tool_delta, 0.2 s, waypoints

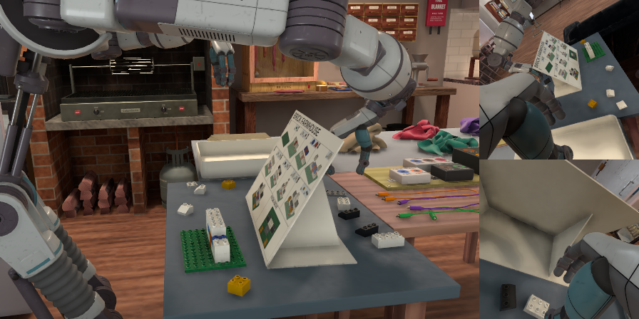R 286 328 1121, 0 100 0, -99 0 15, 57, tips 21 19 153, 34 96 154, 9 96 155. L -65 117 1541, 0 100 1, -43 -1 90, 46, tips 21 -25 153, 33 -91 155, 9 -91 154. Base. Camera 1224, 0 26 97, 100 2 0

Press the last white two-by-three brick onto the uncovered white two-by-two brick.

R501501546501500500500t500500500i500500500m500500500 L500500501500500500499t500500500m500500500
